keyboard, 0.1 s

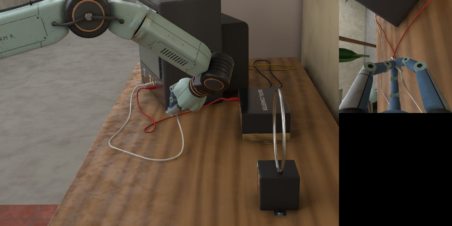R -16 496 1355, -45 59 67, 33 81 -49, 4, tips 0 -7 143, 11 3 145, -11 3 145. Base. Camera 569, -2 35 94, 100 6 0

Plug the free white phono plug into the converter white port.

> d7 r3 s2 k1 e4 l1 x4
